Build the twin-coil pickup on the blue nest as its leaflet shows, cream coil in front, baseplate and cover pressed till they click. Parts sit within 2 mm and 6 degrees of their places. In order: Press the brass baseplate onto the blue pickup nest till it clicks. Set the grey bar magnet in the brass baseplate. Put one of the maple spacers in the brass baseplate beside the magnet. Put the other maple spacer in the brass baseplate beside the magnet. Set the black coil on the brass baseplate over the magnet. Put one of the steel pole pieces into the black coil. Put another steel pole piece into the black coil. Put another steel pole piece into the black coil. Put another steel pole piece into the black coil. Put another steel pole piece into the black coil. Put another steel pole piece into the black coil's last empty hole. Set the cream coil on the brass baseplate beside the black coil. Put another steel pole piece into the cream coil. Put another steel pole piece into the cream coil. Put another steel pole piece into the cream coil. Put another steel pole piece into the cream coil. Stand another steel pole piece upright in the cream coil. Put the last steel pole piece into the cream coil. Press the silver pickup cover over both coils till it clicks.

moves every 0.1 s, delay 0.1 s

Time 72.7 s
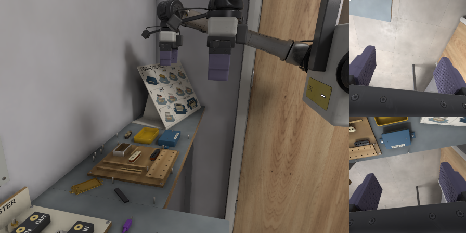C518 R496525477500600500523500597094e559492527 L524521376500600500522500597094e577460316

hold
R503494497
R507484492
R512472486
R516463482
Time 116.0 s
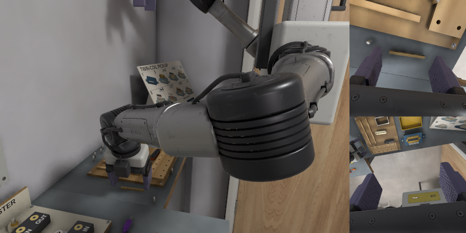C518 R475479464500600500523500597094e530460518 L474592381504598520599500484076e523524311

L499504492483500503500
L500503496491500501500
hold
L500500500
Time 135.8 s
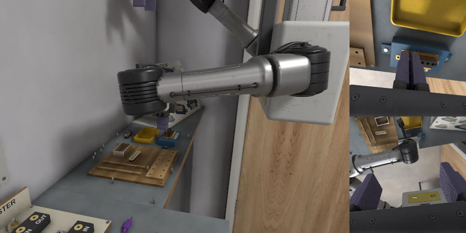C518 R475479464500600500523500597094e530460518 L491583458500600500523501597003e483530378

L500504500
hold
hold
L500504500
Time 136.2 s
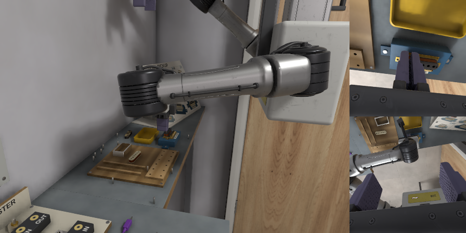C518 R475479464500600500523500597094e530460518 L491585458500600500523500597003e483531378

L500507500500500500510
L500506500
L500503500
hold
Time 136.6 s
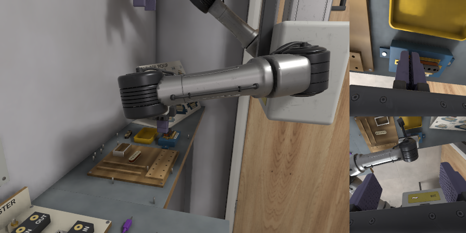C518 R475479464500600500523500597094e530460518 L491587459500600500523500597003e483532378

hold
hold
hold
hold
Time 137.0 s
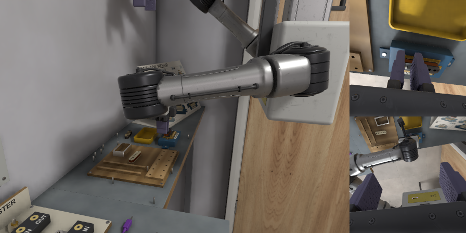C518 R475479464500600500523500597094e530460518 L491587458500600500523500597013e483532378

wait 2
L504495502500507500500
L510490505500515500505
L518491509500526500500
L523497512500533500500
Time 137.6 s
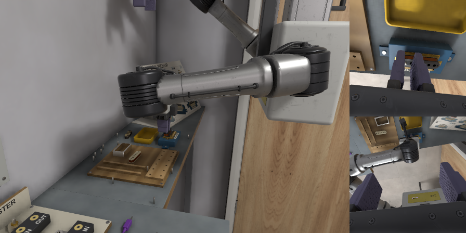C518 R475479464500600500523500597094e530460518 L493585459500600500533500595013e483531379

L525500513500537500500
L526500513500539500500e499495521
L526500513500539500500
L526500513500538500500
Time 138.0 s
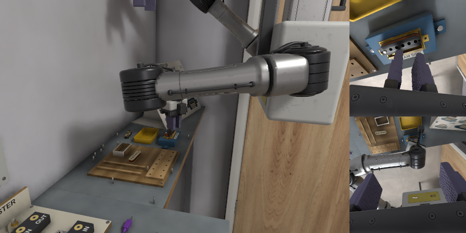C518 R475479464500600500523500597094e530460518 L503584464500600500574501567018e482530386

L526501513500538499500
L524503512500537499500
L519511509500528500500
L512519506500517500500
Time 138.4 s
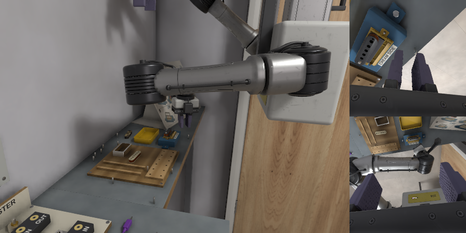C518 R475479464500600500523500597094e530460518 L513585470500600500598500519018e482529395

L506516503500508500500
hold
hold
hold
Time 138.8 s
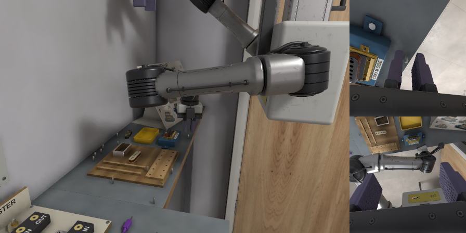C518 R475479464500600500523500597094e530460518 L516590472500600500600500502018e483532398

hold
L500504500
L500509500
L500510500
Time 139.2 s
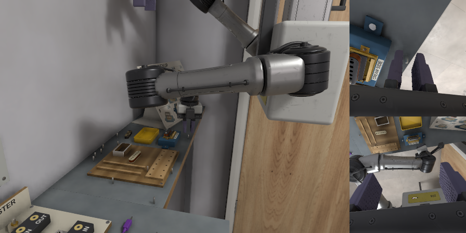C518 R475479464500600500523500597094e530460518 L516591471500600500600500503018e483532398

L500508500500500500482
L500504500
L500502500
hold
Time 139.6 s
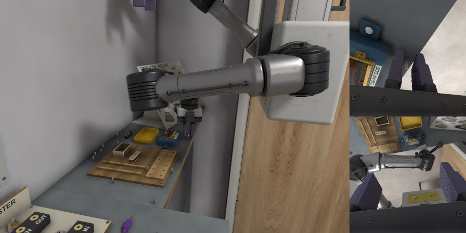C518 R475479464500600500523500597094e530460518 L516594472500600500600500503013e483535398

hold
hold
hold
L499489500
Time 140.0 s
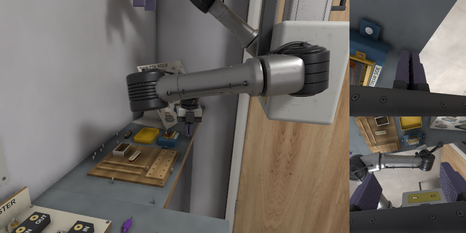C518 R475479464500600500523500597094e530460518 L516594472500600500600500503003e483535398

L496476499e497482498
L484468494
L472469489
L461479485
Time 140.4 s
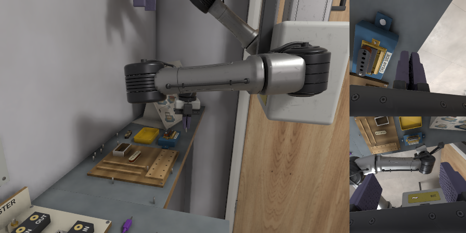C518 R475479464500600500523500597094e530460518 L512584470500600500600500503003e482529396

L456492483
L463503486
L475507491
L489506496
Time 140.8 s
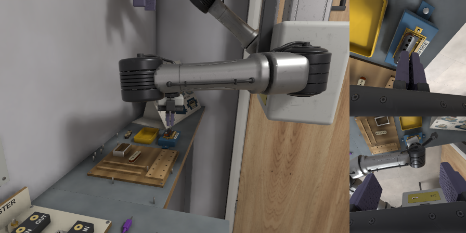C518 R475479464500600500523500597094e530460518 L497581464500600500600500503003e482525385

L496503499
hold
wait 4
L501500501
hold
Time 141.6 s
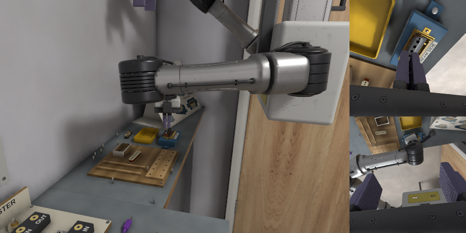C518 R475479464500600500523500597094e530460518 L495583463500600500600500503003e482526383

hold
hold
L500500499500500502500
L499501499500500503500
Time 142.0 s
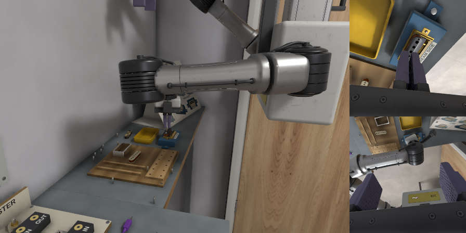C518 R475479464500600500523500597094e530460518 L495583464500600500600500503003e482526384

hold
L500502500500500501500
L500504500
L500505500
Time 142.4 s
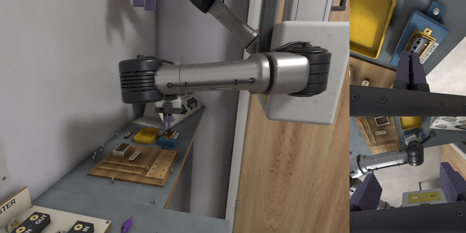C518 R475479464500600500523500597094e530460518 L495583463497600500600503503003e482526384

L500504500
hold
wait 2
L500502500
L500505500500500500510
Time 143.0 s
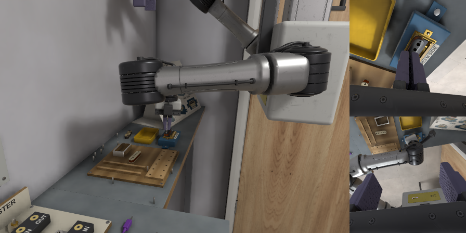C518 R475479464500600500523500597094e530460518 L495585463497600500600503503003e482526384

hold
L500503500
L500501500
hold
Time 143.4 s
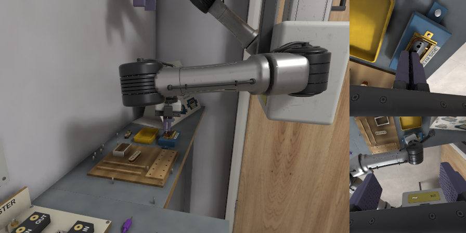C518 R475479464500600500523500597094e530460518 L495586463497600500600503503003e482527384

hold
hold
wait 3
L490494498500502500500
L477490495500504500505
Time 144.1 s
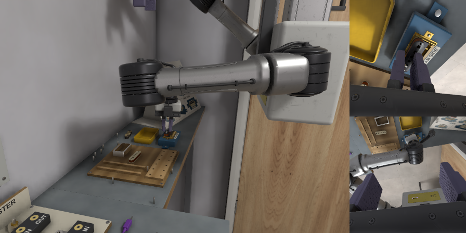C518 R475479464500600500523500597094e530460518 L495586463497600500600503503013e482527384

L460492490500506499500e500489486
L449497487500508499500
L443499486500510499500
L442500487500510499500
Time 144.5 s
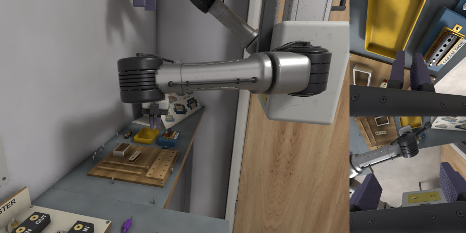C518 R475479464500600500523500597094e530460518 L480583460498600500600502495018e482524379

L442501487500510499500
L446504487500509499500
L460514490500507499500
L477521494500504500500
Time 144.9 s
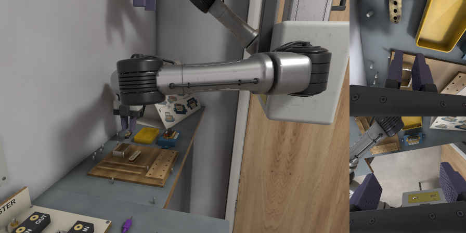C518 R475479464500600500523500597094e530460518 L457584454500600500598500481018e482525377

L491518498
hold
hold
hold
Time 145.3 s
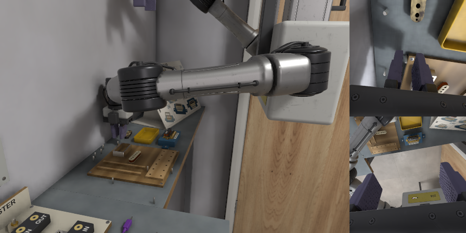C518 R475479464500600500523500597094e530460518 L451590452500600500597500477018e483529378

L500504500
L500509500e500502502
L501510500e499501504
L500507500e500501501
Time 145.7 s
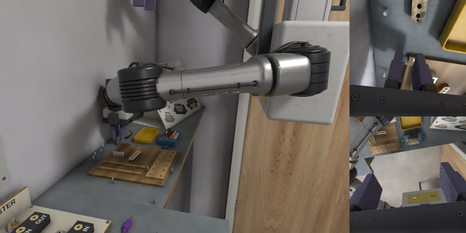C518 R475479464500600500523500597094e530460518 L451592452500600500597500477018e483529379

L500504500
hold
hold
L500500500500501500482
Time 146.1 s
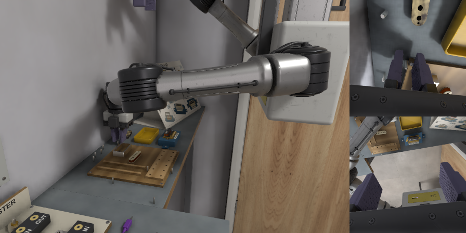C518 R475479464500600500523500597094e530460518 L451594452500600500597500477018e483529379

hold
L500501500
hold
hold
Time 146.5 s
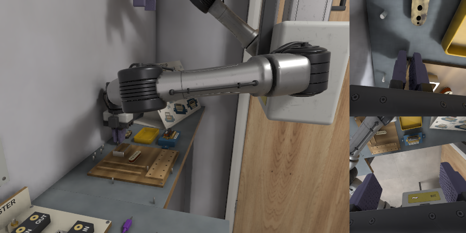C518 R475479464500600500523500597094e530460518 L451594452500600500597500476005e483529379

hold
hold
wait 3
L502487501
L505474502
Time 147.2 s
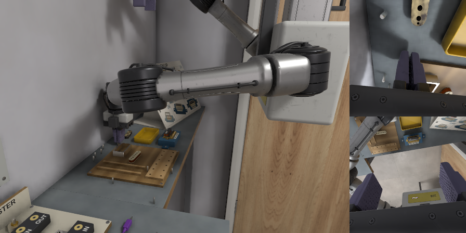C518 R475479464500600500523500597094e530460518 L451594452500600500597500476003e483530379

L516465505
L530467508
L544478512
L551491515e499491505
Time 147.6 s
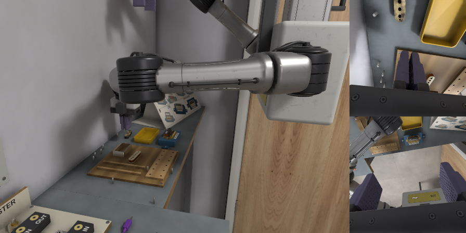C518 R475479464500600500523500597094e530460518 L460580455499600500597501476003e482524377

L554498516e499496508
L554499516e499500510
L554501515e499502515
L552502515
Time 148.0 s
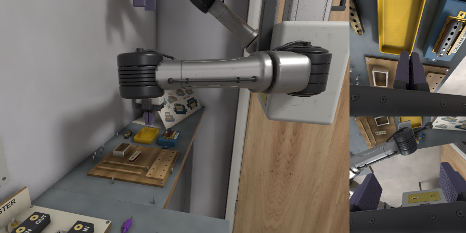C518 R475479464500600500523500597094e530460518 L481579461500600500597501476003e482522380

L539506512
L525511507
L512509503
hold
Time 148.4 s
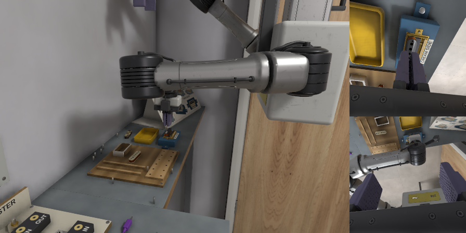C518 R475479464500600500523500597094e530460518 L496582466500600500597500476003e482524386

hold
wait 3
L499501500
hold
hold
